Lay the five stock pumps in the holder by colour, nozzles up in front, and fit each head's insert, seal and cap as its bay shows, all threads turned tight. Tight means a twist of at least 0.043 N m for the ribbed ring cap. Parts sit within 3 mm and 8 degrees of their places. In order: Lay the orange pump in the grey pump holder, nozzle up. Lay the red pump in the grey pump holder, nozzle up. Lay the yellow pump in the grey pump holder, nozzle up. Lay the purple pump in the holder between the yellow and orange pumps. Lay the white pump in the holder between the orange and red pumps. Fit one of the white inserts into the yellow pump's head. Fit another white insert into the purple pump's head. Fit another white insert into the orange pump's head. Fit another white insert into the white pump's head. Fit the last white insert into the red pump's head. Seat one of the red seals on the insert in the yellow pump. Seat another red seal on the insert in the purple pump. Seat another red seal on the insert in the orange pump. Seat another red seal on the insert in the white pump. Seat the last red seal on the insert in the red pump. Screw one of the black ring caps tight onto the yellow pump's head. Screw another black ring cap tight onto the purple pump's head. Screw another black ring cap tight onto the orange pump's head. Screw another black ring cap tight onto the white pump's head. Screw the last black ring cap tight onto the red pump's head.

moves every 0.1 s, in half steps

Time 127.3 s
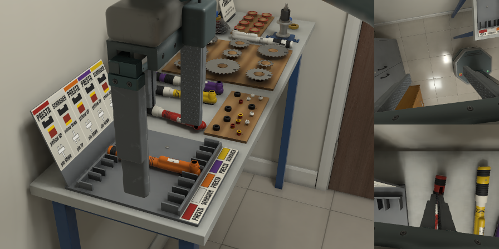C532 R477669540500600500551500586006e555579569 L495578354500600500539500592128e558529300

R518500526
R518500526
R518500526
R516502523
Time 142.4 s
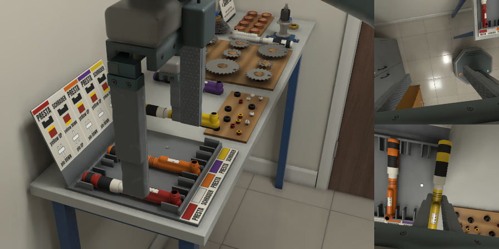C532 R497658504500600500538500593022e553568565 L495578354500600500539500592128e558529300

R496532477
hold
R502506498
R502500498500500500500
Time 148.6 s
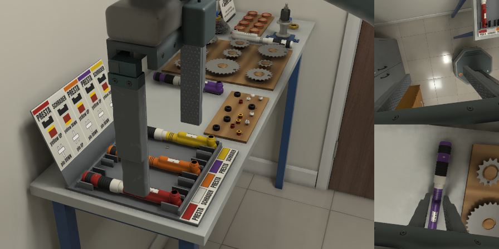C532 R507672579500600500543500590031e587579593 L495578354500600500539500592128e558529300

R502510500
hold
R502500500
hold
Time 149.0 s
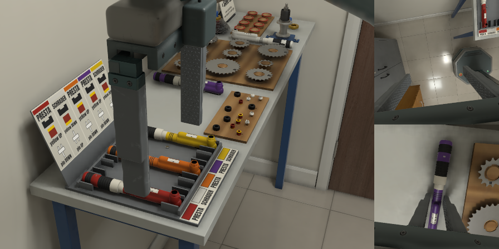C532 R507673579500600500543500590031e587580593 L495578354500600500539500592128e558529300

R502498500500500500469
hold
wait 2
R502484500
R502462500
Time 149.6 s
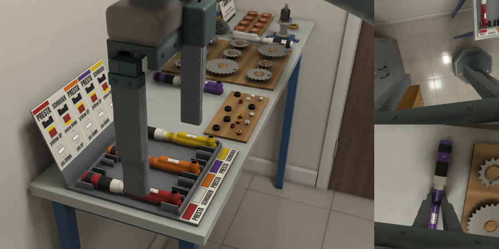C532 R507673579500600500543500590022e587580593 L495578354500600500539500592128e558529300

R501434494
R499410484
R496410457
R490430423
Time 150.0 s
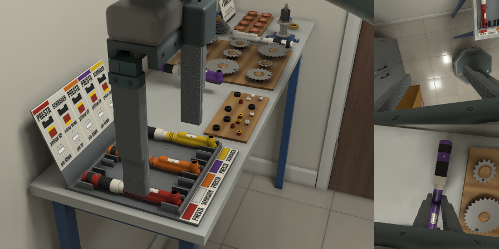C532 R506662577499600500543500590022e588575593 L495578354500600500539500592128e558529300

R484458391500498500500e456470473
R478480368e440476464
R478490357
R477494351498498500500
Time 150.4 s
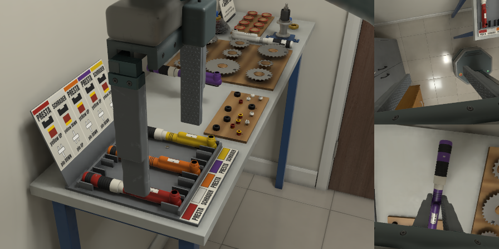C532 R503657558500600501542500591022e581570588 L495578354500600500539500592128e558529300

R477496351498496500500
R478498349
R477498351e418490436
R477498351
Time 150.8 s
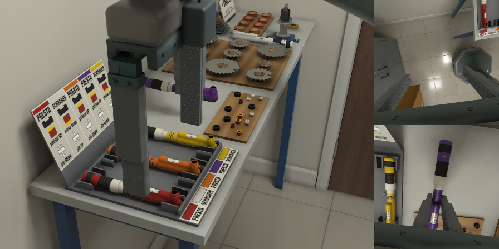C532 R499657538500600500541500591022e568569580 L495578354500600500539500592128e558529300

R477498351500498502500
R479498352500496500500
R479498352
R479498354e422498408
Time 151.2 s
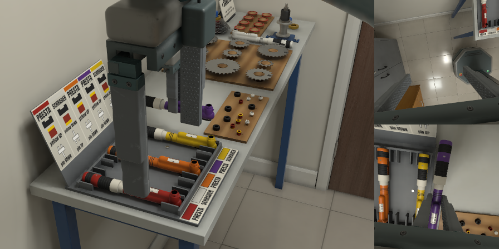C532 R495657511500600501540499592022e555568567 L495578354500600500539500592128e558529300

R481500364498498502500e430498409
R483506383
R488518414498498502500
R492532446
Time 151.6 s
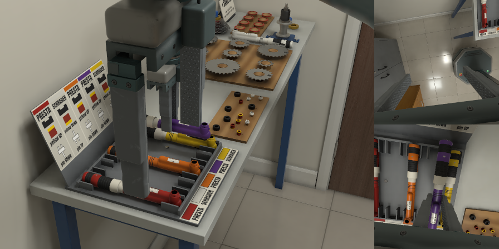C532 R492658492500600500539500592022e545568554 L495578354500600500539500592128e558529300

R497536471
hold
hold
hold
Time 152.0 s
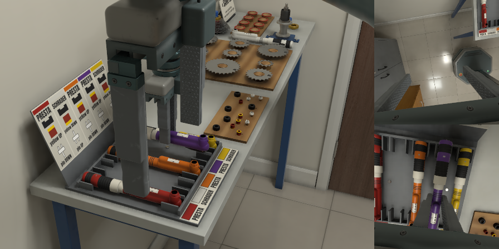C532 R491663488500600499539500592022e543571552 L495578354500600500539500592128e558529300

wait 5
R504498503
hold
hold
R504506503
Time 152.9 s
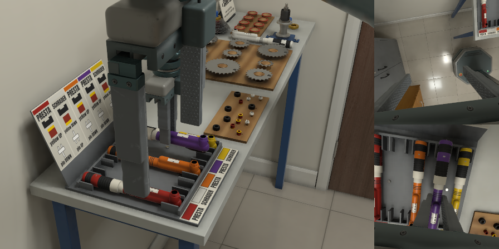C532 R491663488500600499538500592022e543571552 L495578354500600500539500592128e558529300

R504516503
R504526503
R502532500
R502530500
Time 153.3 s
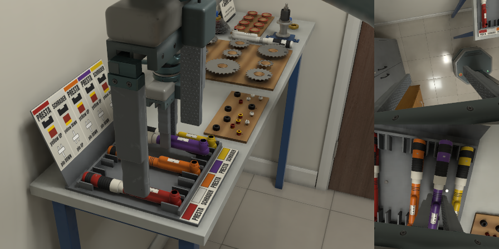C532 R491666488500600499538500592022e543574552 L495578354500600500539500592128e558529300

R502528500
R502522500
R502518500
hold
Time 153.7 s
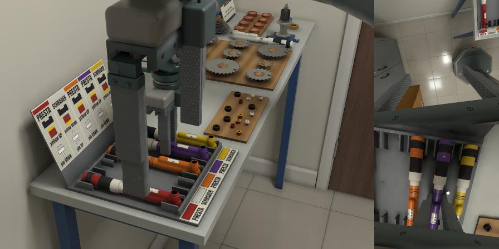C532 R491671488500600500538500592022e542576551 L495578354500600500539500592128e558529300

hold
hold
hold
R504498503500500500510
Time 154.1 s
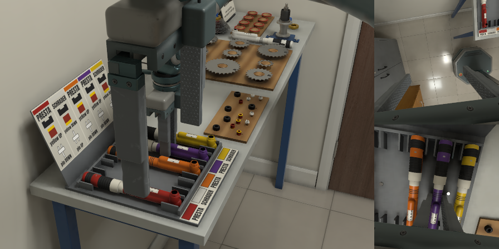C532 R491671488500600499538501592025e542577551 L495578354500600500539500592128e558529300

R504498503500500500509
R504494501
R502474500
R504448503
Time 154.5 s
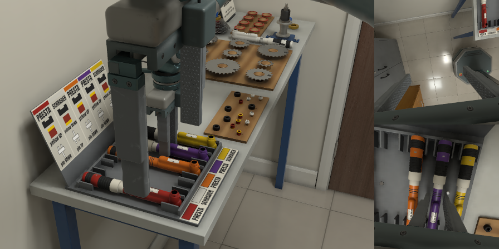C532 R491670488500600500538500592031e542577551 L495578354500600500539500592128e558529300

R511428518500508500500
R521422541500520500500
R536440578500540500500e550452560
R552464616500556500500
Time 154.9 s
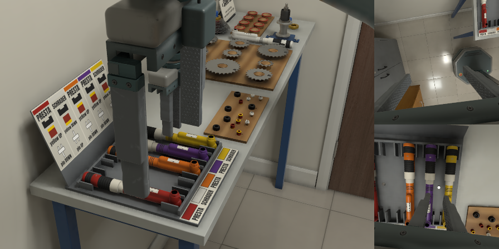C532 R494659495500600500550500587031e546570556 L495578354500600500539500592128e558529300

R566484647500572500500
R575494665500580500500
R580498672500586500500e621490614
R581500674500586498500e628492608
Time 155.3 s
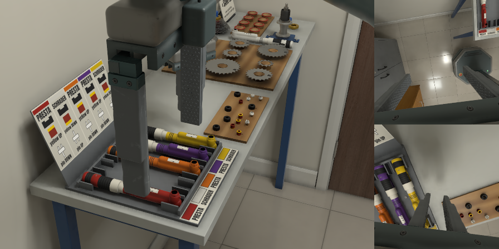C532 R505658521499600500581501558031e563566574 L495578354500600500539500592128e558529300

R581498674500588498500e632496598
R581498676500588498500e634504588
R581500676500588498500e639508581
R581500676500588500500e636510568
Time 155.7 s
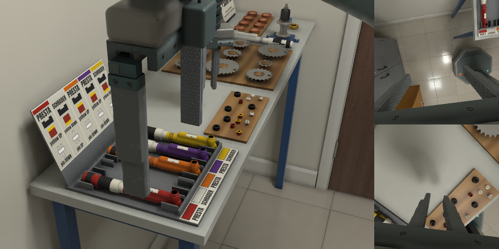C532 R517658548500600500599501513031e584566590 L495578354500600500539500592128e558529300

R581500676500588500500e637514560
R581500676500588500500e631514549
R580498678500588498500
R579498676500588498500
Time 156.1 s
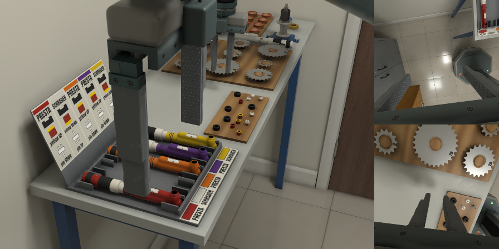C532 R529658576499600499594500466031e606568599 L495578354500600500539500592128e558529300

R581498676500588498500
R579498676502588500500e596520518
R581500676502586498500e587516512
R579500676502586498500e574516508
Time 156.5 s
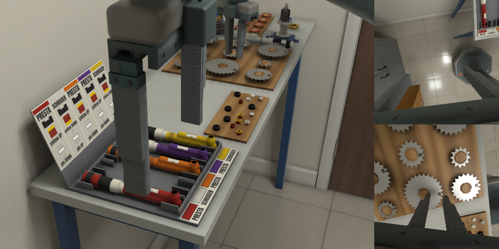C532 R541658604500600499567499426031e623572602 L495578355500600500539500592128e558529300

R581500676502588498500e556518506
R579498676502588500500e544516504
R579498676502588500500e528514503
R579498674502586500500e507512503
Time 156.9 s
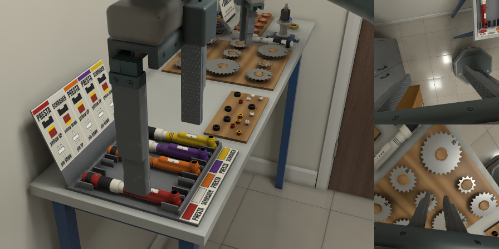C532 R554658632500600499525499403031e632574603 L495578355500600500539500592128e558529300

R576498671502584498500
R573498662502582498500
R565500642502572498500
R555502620502560498500
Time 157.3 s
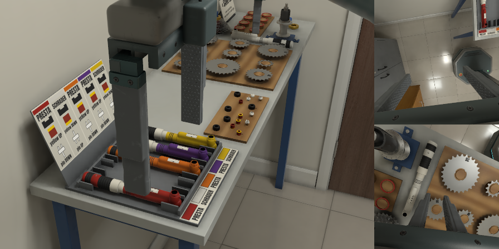C532 R565659657500600498482498402031e630577603 L495578355500600500539500592128e558529300

R541508593504546499500
R529514571504534499500
R517512542504522501500
hold
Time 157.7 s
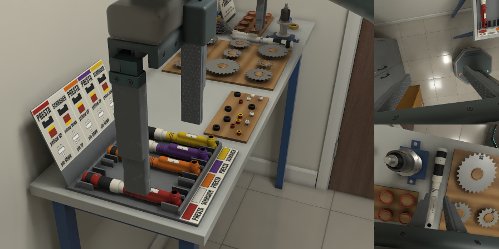C532 R570661668500600499464499407031e623580603 L495578355500600500539500592128e558529300

R503502507502504500500
hold
hold
hold
R498510502
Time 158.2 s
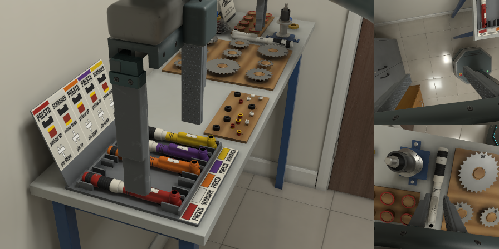C532 R570661669500600500463500407031e623580603 L495578355500600500539500592128e558529300

R495524503500502500500
R495542503
R498552502
R500552500
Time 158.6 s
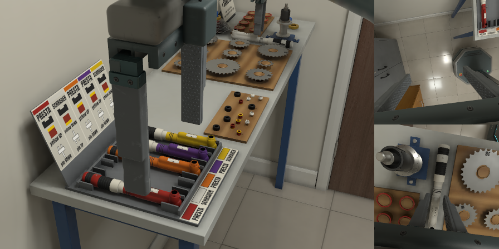C532 R569667669500600500462500407031e620583603 L495578355500600500539500592128e558529300

R500542498
R500528498
R502518498
hold
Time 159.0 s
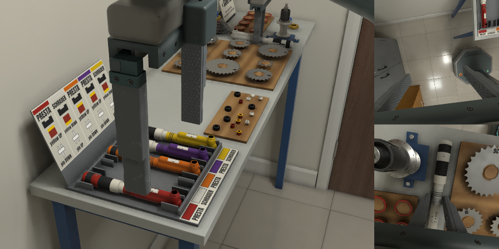C532 R569673669500600500462500407031e618586603 L495578355500600500539500592128e558529300

hold
hold
R501498496500500500469
hold
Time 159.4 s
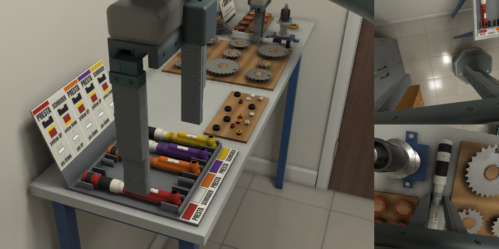C532 R569673669500600500462500407026e618586603 L495578355500600500539500592128e558529300

hold
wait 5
R501496496
R501496494
hold
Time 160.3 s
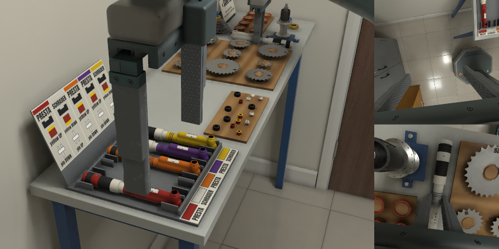C532 R569673669500600500462500407022e619586603 L495578355500600500539500592128e558529300

hold
hold
hold
R500474498
R501448496
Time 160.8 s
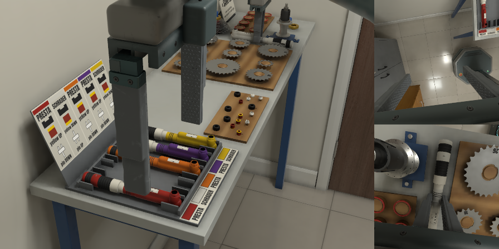C532 R569672669500600500462500407022e619586603 L495578355500600500539500592128e558529300

R500418492e514454499
R495402481
R480416445
R463442405
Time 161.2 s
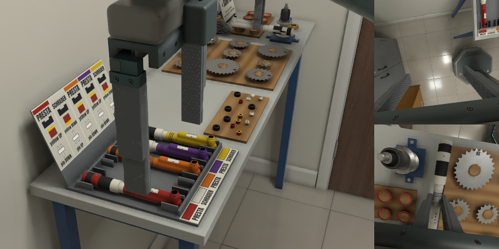C532 R567659665500600500462500407022e623578603 L496578355500600500539500592128e558529300

R447470370
R439484348
R433492335
R430496330e504484499
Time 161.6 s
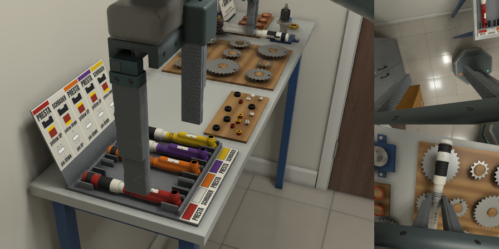C532 R557657642500600501462501407022e632575603 L495578355500600500539500592128e558529300

R429496328498498500500e486482497
R429496328498492500500e470480496
R429498326498472500500e456482496
R429498326498450502500e446480494
